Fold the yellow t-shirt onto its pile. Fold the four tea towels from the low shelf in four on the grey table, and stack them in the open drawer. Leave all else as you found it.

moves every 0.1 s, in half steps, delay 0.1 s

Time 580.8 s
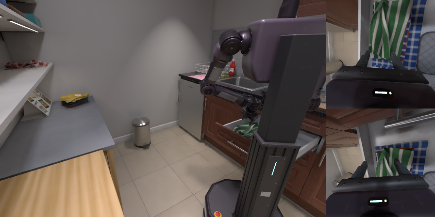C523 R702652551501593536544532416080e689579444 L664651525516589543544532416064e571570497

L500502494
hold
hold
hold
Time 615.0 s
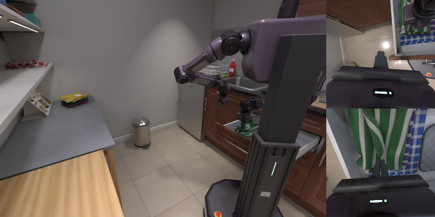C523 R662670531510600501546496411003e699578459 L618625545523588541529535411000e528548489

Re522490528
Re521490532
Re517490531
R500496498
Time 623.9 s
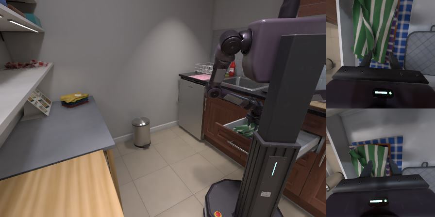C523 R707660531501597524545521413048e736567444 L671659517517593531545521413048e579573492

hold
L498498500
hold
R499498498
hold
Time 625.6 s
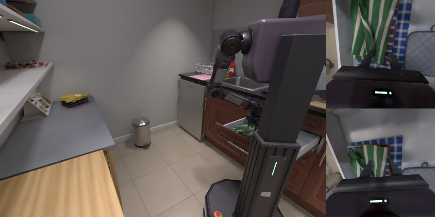C523 R707662531502598522545518413048e735568446 L671662516518594530546519413048e580573492

R498526500489500493500 L499530498491500496500
R498526500489500493500 L499530498491500494500
R498524501489500495500 L498528500491500494500
R496524499489500495500 L498528500493500496500
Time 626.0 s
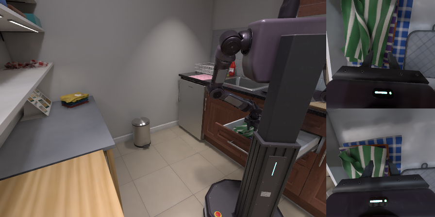C523 R707668531507599514546509412042e730570452 L671669517521595523546512412042e582574490

R496522499495500497500 L499524498
R498518500499500498497 L499518498498500500500
R500516498500500498497 L498516500498500500497
R499516498e499498514 L498516500
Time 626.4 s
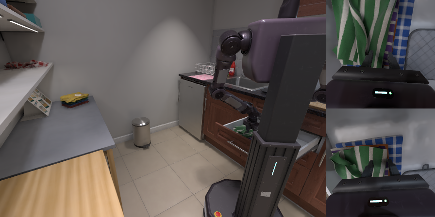C523 R707673531509599508546503411042e726572456 L671674517523595520546507412042e584574489

R499516498500500500497 L499514498
R500512500500500500496 L498512500
R496508501 L498508501
R495502503502500500495 L497502503502500500491
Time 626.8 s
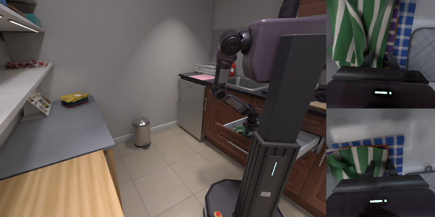C523 R707677531509599508546503411035e726571458 L671678517523595519547507412039e587574488

R495500505 L495498503
R497500503500500500495 L495498503500500500495
R497500505 L495500505
R497502505500500500495 L495500505500500500495
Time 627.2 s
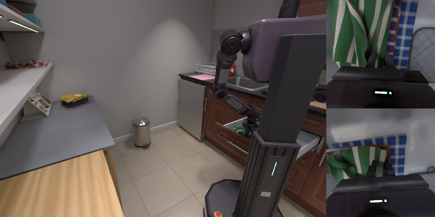C523 R706678532509599509546504411025e725572459 L671678517522595520547507412025e587574489

R495502503 L497498503
R495500503 L497498503
hold
hold
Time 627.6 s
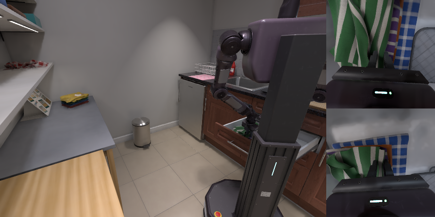C523 R705678533509599509546504411020e724572461 L670678519522595520546507412020e587574489

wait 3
R498496501500500500495 L498498501500500498495
R497494503500500500490 L495498503500500498490
R495494503 L495496505
R495496503500500500495 L497496503500500500491
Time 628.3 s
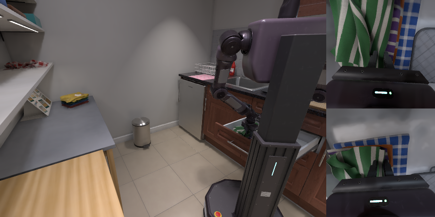C523 R705678534509599509546504411014e724572461 L670678519523595520547507412018e586574489

R497496503 L497498503
R497496503500500498497 L497498503500500500494
R497498503 L495498503
R497498503500500500500
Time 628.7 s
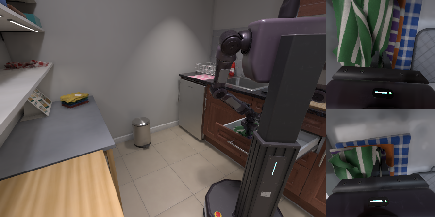C523 R705677535509599509546503411005e723572461 L670678520523595520547507412010e586574490

L498500501
hold
R499498498500500500508
L499498498
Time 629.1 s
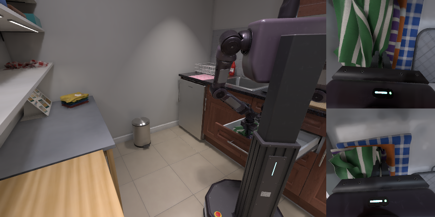C523 R704677535509599508546503411005e723572462 L669678521523595520547507412010e586574490

R498494500 L497494497
R500490500 L496490499
R500486500 L498484500
R498482500 L498480500
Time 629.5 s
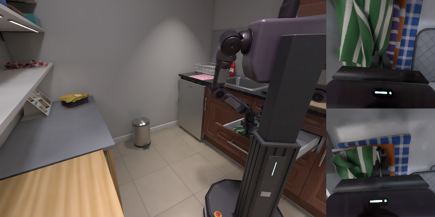C523 R705676535509599508546503411005e723572461 L669677521523595520547507412010e585574490

R496480501 L498480500500500500504
R496480501 L498480501
R498480501 L498480501
R497480503 L498482501
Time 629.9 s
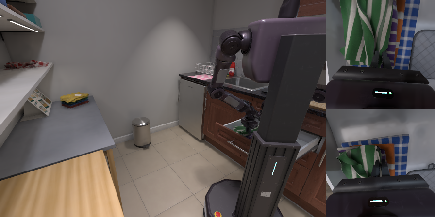C523 R704672536509599508546503411005e724572460 L669672521523595520547507412011e582574490

R497484503 L496486501
R497488503 L498488501
hold
hold
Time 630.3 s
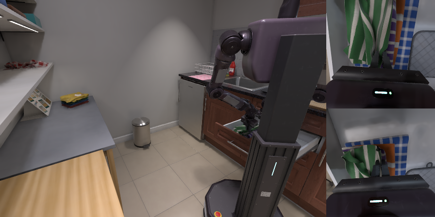C523 R704669537509599508546503411005e724572460 L669670522523595520547507412011e580573490

R499498498
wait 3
R499504496
R501510494
R502514492
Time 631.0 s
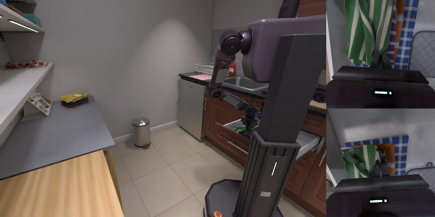C523 R704670536509599508546503411005e724572459 L669670522523595520547507412011e580573490

R502514492
R502514492
R502512490500500500510
R502504492502500500504
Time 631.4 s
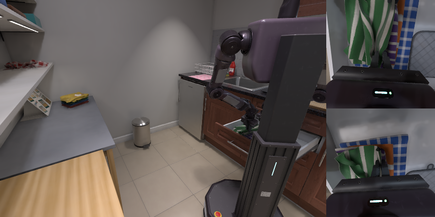C523 R705674535509599508546503411005e724572459 L669670522523595520547507412011e580573490

R501500494502500500508
R501498494
R502498492500500498503
hold
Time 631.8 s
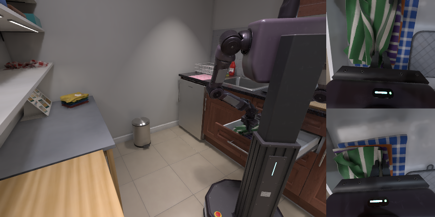C523 R705674534509599509546504411014e725572458 L669670522523595520547507412011e580573490

R500498494
hold
hold
hold
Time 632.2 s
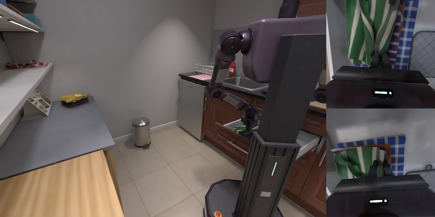C523 R706674533509599509546504411018e726572457 L669670522523595520547507412011e580573490

R498498500500500500495
R498498500500500500491
R498498501
R497498503500500500488
R495498503
R495498503
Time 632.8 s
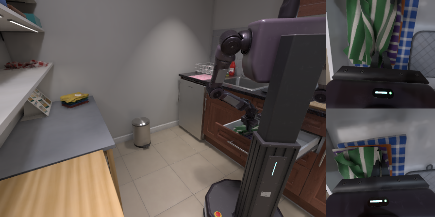C523 R705674533509599509546504411005e725572458 L669670522523595520547507412011e580573490

hold
hold
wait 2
R498494500 L499496498
R498488501 L499492498
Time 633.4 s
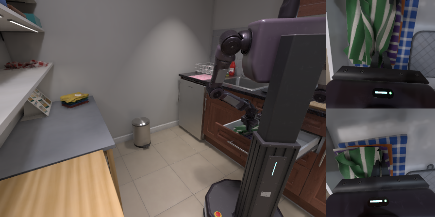C523 R705674534509599509546504411005e725572458 L669670522523595520547507412011e580573490

R498482501e507498506 L499488498
R498476501 L499486498
R497474505 L499484498e494496507
R494474507 L498482500
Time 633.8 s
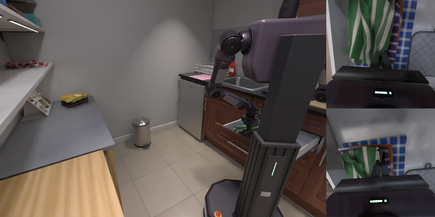C523 R705670535509599509546504411005e726571458 L669667521523595520547507412011e579574490

R494474507 L496482501
R494476507 L495482503
R492476506 L497482503
R494474509 L497482505
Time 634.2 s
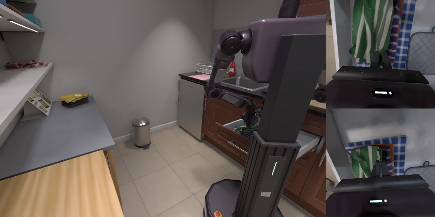C523 R704664537509599509546504411005e726571458 L669663522523595520547507412011e577573491

R493476511 L494482507
R493478511 L494482509
R494482507 L494486507
R495488505 L495490503
